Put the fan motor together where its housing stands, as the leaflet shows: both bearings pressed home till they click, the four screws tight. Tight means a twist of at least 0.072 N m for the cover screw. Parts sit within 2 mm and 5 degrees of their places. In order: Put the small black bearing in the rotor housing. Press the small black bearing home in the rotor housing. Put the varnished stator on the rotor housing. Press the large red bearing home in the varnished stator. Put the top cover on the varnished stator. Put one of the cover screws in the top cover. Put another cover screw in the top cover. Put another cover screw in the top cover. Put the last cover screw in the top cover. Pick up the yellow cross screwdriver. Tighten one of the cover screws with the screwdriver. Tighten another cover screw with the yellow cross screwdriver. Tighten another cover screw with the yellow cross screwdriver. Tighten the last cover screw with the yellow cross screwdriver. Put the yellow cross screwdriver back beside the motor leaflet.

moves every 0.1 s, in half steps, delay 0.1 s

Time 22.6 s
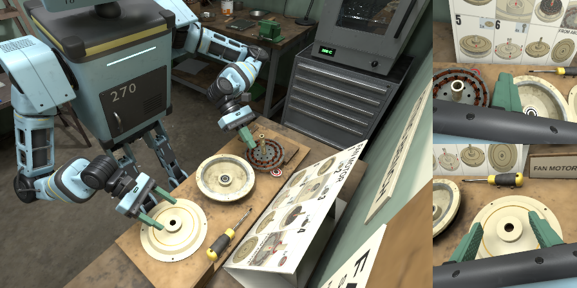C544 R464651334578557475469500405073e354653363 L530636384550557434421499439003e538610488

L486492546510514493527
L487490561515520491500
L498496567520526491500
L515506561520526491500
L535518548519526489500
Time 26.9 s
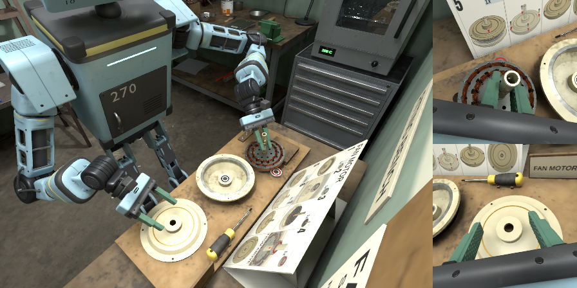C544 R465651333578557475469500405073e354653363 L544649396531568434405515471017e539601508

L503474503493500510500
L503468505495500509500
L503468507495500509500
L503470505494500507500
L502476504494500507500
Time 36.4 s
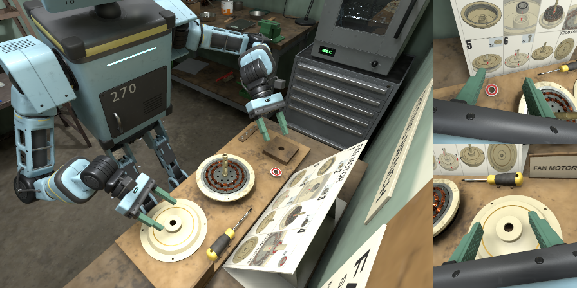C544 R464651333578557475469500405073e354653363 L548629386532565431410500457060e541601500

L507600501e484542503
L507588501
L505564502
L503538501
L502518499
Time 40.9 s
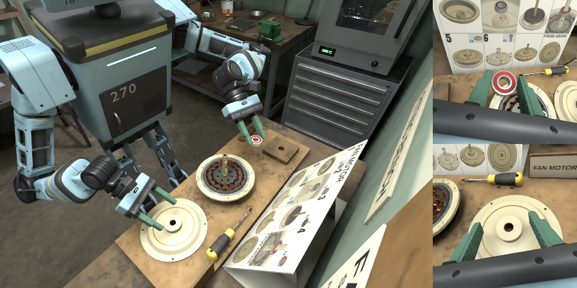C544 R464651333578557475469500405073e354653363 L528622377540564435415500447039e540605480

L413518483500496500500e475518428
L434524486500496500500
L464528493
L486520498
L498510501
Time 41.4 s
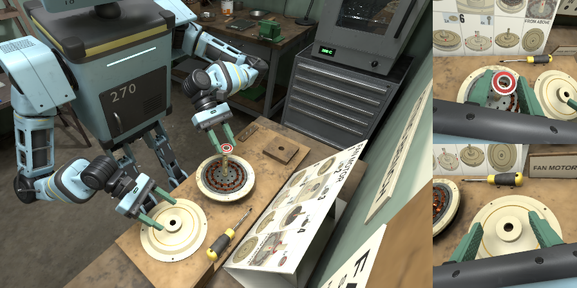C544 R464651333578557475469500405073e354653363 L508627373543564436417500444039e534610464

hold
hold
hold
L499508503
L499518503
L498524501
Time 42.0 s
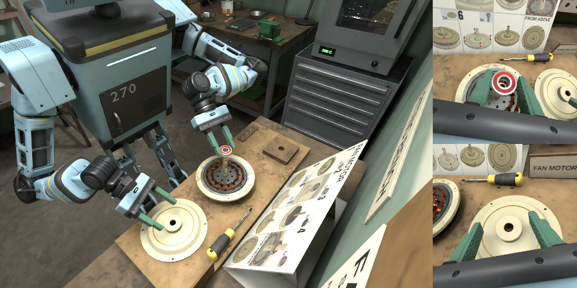C544 R464651333578557475469500405073e354653363 L507629373543564436417500444039e534612464

L500524500
L500530500
L500538500
L500546500e497514512
L500550500e504498509
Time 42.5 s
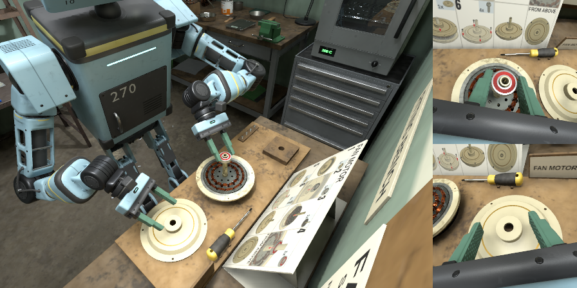C544 R464651334578557475469500405073e354653363 L507637373543564436417500444039e533616466

L498552501e514468498
L498552501e522444485
L500542500e518444481
L501530502e512456483
L499520503501500502500e506464484
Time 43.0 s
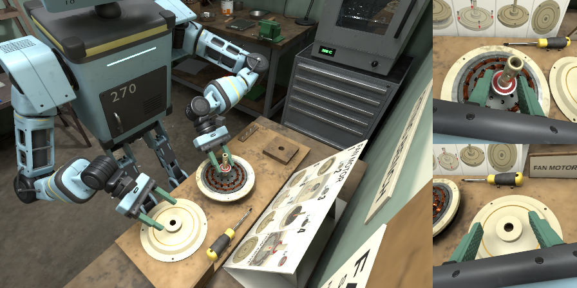C544 R464651333578557475469500405073e354653363 L507650373543564436417500444039e536608465

L498520501e504468485
L498518501e503470483
L499518503e501476484
Le500488491
hold
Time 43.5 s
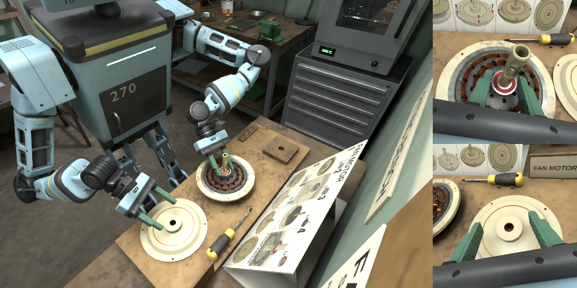C544 R464651334578557475469500405073e354653363 L507653373543563435417500444039e537599461

hold
hold
L502500499500500500500
hold
hold
hold
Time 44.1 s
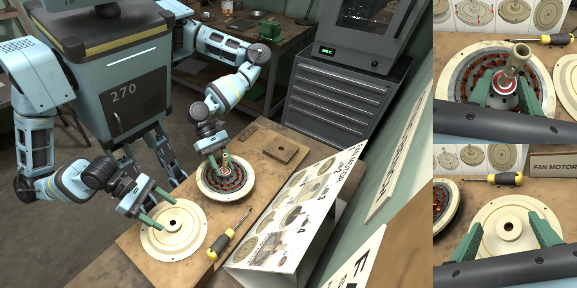C544 R464651334578557475469500405073e354653363 L507653373543562435417500445039e537598460

L500500500
hold
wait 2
R500502500 L500500500500500500519
R505510497
R511518495 L499500503
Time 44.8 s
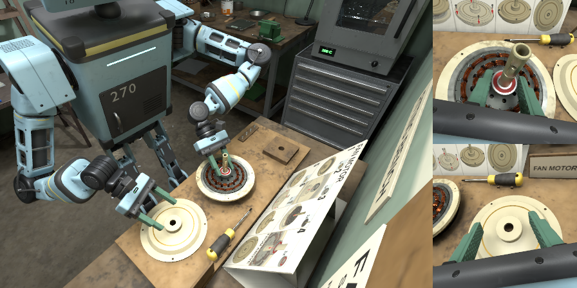C544 R464651333578557475469500405073e354653363 L507653373543562435417500444040e537597460

R517532494 L493502510503500501500
R517542494500502500500 L488500521505500502500
R511540495 L479480536503502501500
R504528498 L475452545498506501500
R501514502 L482426537497512499500
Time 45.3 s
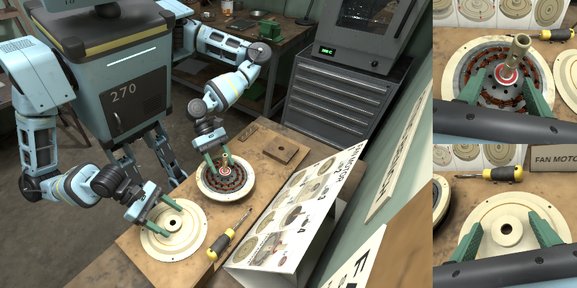C544 R468659332578557474468500405073e355654365 L505652377542564436416500445058e538597461

L494408525496518500500e522438543
L504396514495522498500e523424555
R499500498 L511394510495524498500e520426566
L520398515493526499500e515432590
L530408526493528499500e512442616
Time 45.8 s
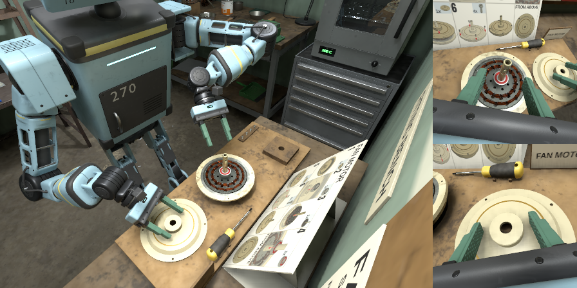C544 R468661332578557474468500405073e355654366 L503627384531560427408499460058e543581475

L548424542490530498500e497458647
L561450555490530498500
L569472567492528497500
L569496572493526499500
L560504563493522499500
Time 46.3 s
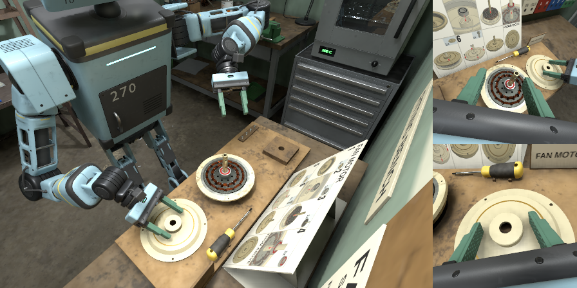C544 R468661332578557474468500405073e355654366 L516610397512555417401499486058e540572513

L551510553493520499500
L538512540495516498500
L526512528497510499500
L513508514
L504504505500502500500
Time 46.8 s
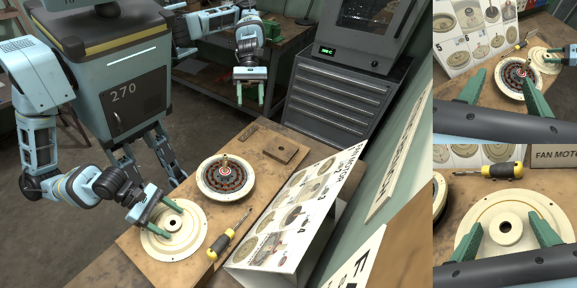C544 R468661332578557474468500405073e355654366 L529612410498550413400499502058e530577535

hold
hold
hold
hold
R500500500500500500460
R500500500500500500460
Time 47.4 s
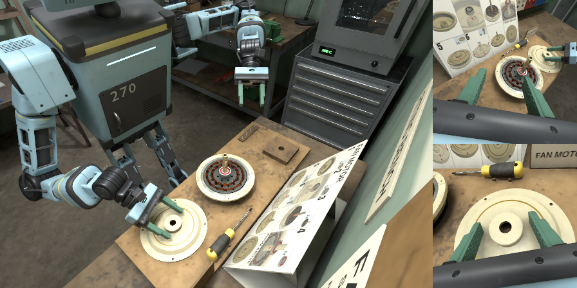C544 R468661332578557474468500405073e355654366 L529613411498550413400499503058e530577535

R500500500500500500460
R500500500500500500460
R500498500500500500490
R500486500500500500490
R500466500500500500490
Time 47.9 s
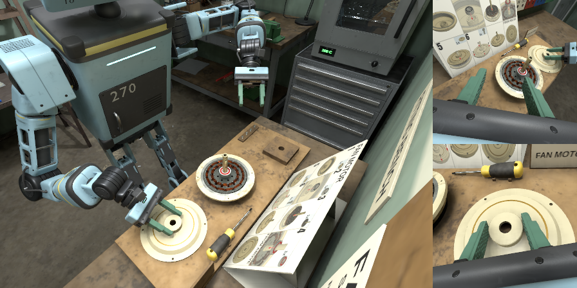C544 R468661332578557474468500405052e355654366 L529613411497550413400499503058e530577535

R503434503
R508410507
R512394512
R518390516
R524390522
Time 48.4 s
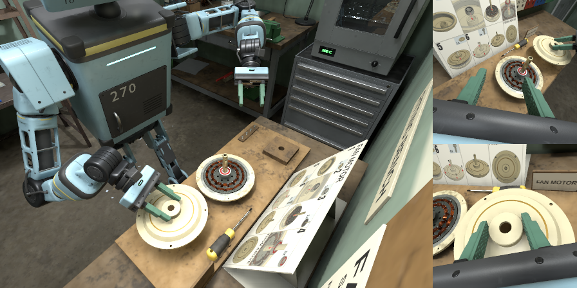C544 R470640334577558474468500405052e363653359 L529613411498550413400500503058e530577535

R530394530
R543408544
R558426559e607468468
R570452571e591456462
R576476577e575450463
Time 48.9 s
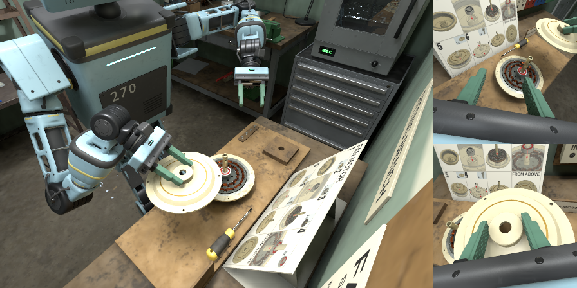C544 R481617346577558474468500405052e389646349 L529613411498550413400499503058e530577535

R575492580499500498500e571448472
R575502582e570448479
R577514581e566448485
R572528575e557440480
R552550555499500498500e534438469
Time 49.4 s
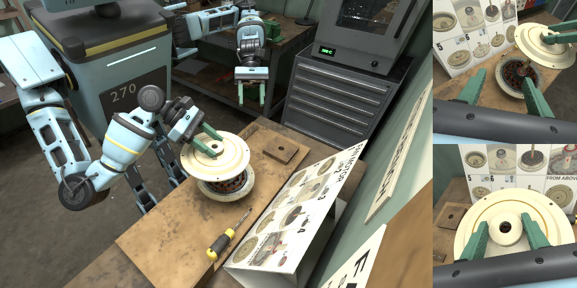C544 R502617367577558473468500405052e409632343 L529613411498550413400500503058e530577535

R531560534e514442463 L498502501
R513554514500498500500e500454467
R503536501e495468476
R500518500e496484486
R498506501e498494496
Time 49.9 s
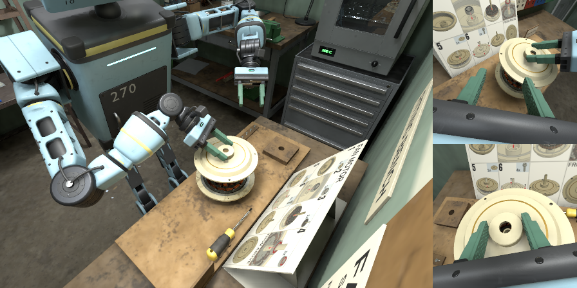C544 R508630373577557473468500405052e414619335 L529613411498550413400499503058e530577535

R498500501
L500500500
R500500500
R498506501501500502500
R497514503
R497516503501500502500e499500498
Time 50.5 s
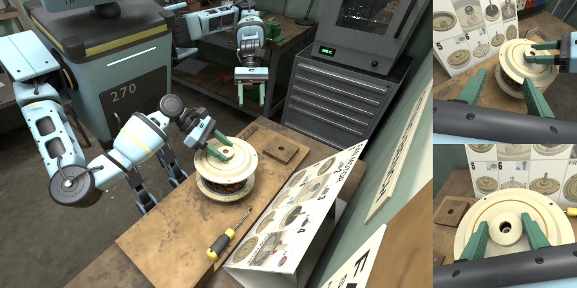C544 R507631374577558474468500405052e414618335 L529613411497550413400499503058e530577535

R498516501e499492494
R500516500e500484491
R501524502e503474488
R501534502e509454481
R500544500e514438478
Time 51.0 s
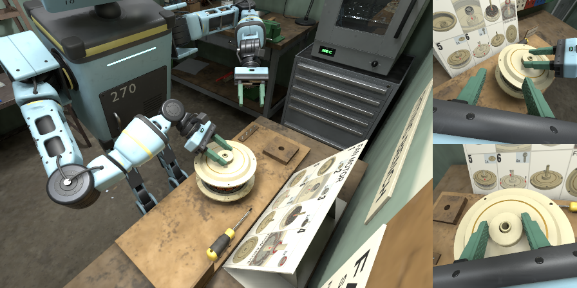C544 R507636374577559474468500405052e414615333 L529613411498550413400500503058e530577535

R499542498e518434483
R500536500e524436489
R500528500e525442497
R500522500e522450501
R500518500499500498500e524452504
